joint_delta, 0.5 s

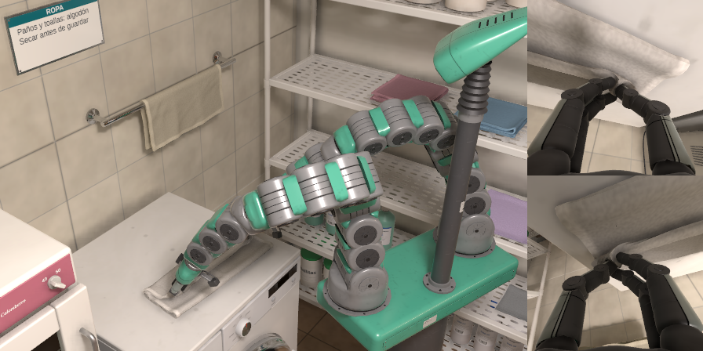R joints -57 10 -14 26 -11 7 -8, 414 337 892, 53 21 -82, -13 98 17, 0, tips 0 -5 145, 12 9 147, -12 -1 145. L joints 69 4 24 34 -59 7 -91, 314 627 890, 49 16 -86, -50 85 -13, 0, tips 0 7 145, 12 -7 147, -12 -4 146. Camera -899 1138 2051, 71 -46 -53, -55 -84 0

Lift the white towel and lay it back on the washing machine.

R500500500500500500500532t500480500i500515500m500525501 L500500500500500500500532t500517501i500484500m500479501
